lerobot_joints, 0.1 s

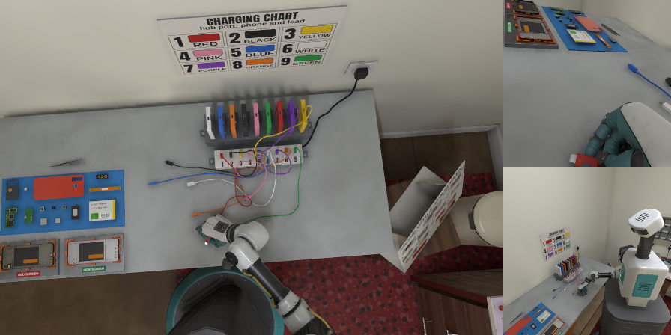R joints -18 25 112 56 -57 -15, 331 -210 816, -8 40 -91, 93 36 8, 2, tips 19 34 105, 18 59 108, 6 43 74, -10 41 66, -21 39 59. Torso joints 430. Base. Camera 262 -350 2091, 14 -9 -99, -56 -83 -1
{"j1.pos": -18.1, "j2.pos": 25.0, "j3.pos": 112.0, "j4.pos": 56.1, "j5.pos": -56.5, "j6.pos": -14.6, "grip.pos": 2, "thumb_x.pos": 18.5, "thumb_y.pos": 34.4, "thumb_z.pos": 104.7, "index_x.pos": 18.1, "index_y.pos": 59.2, "index_z.pos": 108.1, "middle_x.pos": 6.2, "middle_y.pos": 43.3, "middle_z.pos": 74.2, "ring_x.pos": -9.5, "ring_y.pos": 40.5, "ring_z.pos": 65.9, "little_x.pos": -21.3, "little_y.pos": 38.6, "little_z.pos": 59.4, "t1.pos": 430.3, "forward.pos": 0.0, "left.pos": 0.0, "turn_left.pos": 0.0}

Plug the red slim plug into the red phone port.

{"j1.pos": -18.1, "j2.pos": 24.7, "j3.pos": 111.4, "j4.pos": 56.3, "j5.pos": -56.3, "j6.pos": -15.2, "grip.pos": 0, "thumb_x.pos": 18.5, "thumb_y.pos": 43.5, "thumb_z.pos": 101.1, "index_x.pos": 20.2, "index_y.pos": 48.7, "index_z.pos": 102.0, "middle_x.pos": 6.2, "middle_y.pos": 43.3, "middle_z.pos": 71.8, "ring_x.pos": -9.5, "ring_y.pos": 40.5, "ring_z.pos": 63.5, "little_x.pos": -20.8, "little_y.pos": 39.1, "little_z.pos": 57.0, "t1.pos": 430.1, "forward.pos": 0.1, "left.pos": 0.0, "turn_left.pos": 0.0}
